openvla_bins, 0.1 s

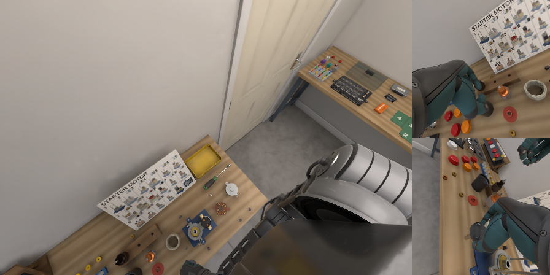R -68 597 737, 0 28 96, -100 3 -1, 26, tips 14 18 124, 15 75 125, 7 43 64, -10 41 57. L -250 569 608, 0 43 90, 75 60 -28, 6, tips 18 -32 107, 18 -62 108, 7 -44 74, -10 -40 66. Base. Camera 1026, 0 -43 -90

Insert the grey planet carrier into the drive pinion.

128 119 112 128 126 125 29 128 128 128 128 128 128 128 128 128 128 128 128 128 128 128 128 128 128 15 128 128 128 128 128 128 128 128 128 128 128 128 128 128 128
